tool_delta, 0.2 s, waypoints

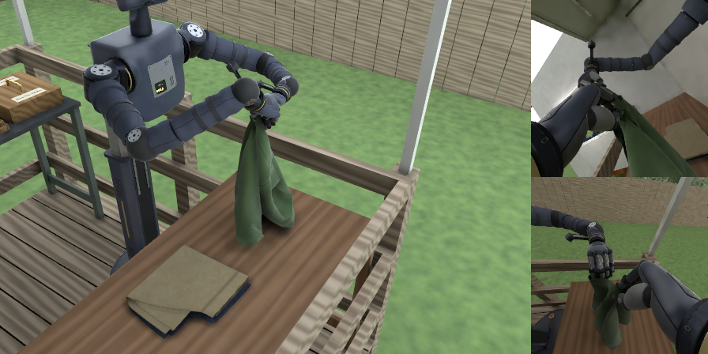R -13 730 1302, -27 87 42, 84 0 54, 0, tips 15 41 124, 21 50 126, 5 48 126, -12 47 122, -28 49 109. L -12 803 1397, -33 64 -70, 27 77 58, 0, tips 17 -56 118, 24 -60 127, 3 -55 125, -13 -51 121, -28 -53 110. Base. Camera 1224, 1 59 81, 100 -2 0

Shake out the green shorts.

R502500496501497499500t506542474i497474486m501486492r500500500l500500500 L502501507504498498500t504477483i496526488m502510494r500500500 B500500500
